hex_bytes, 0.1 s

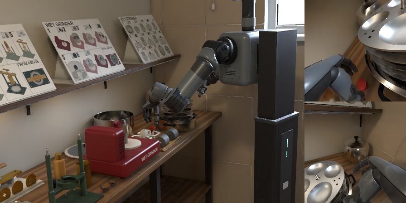R 241 494 2320, -52 82 -23, -32 7 95, 41, tips 18 3 123, 27 87 125, 6 35 76, -13 40 67. L -24 609 2177, 0 100 0, 54 0 -84, 56, tips 17 -10 124, 27 -82 124, 6 -82 125, -13 -41 66. Base. Camera 1473, -1 22 97, 100 4 0

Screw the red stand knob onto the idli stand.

80080080080080080092580080080080080080080080080080080080080080080080080080071D800800800800800800800800800800800800800800800
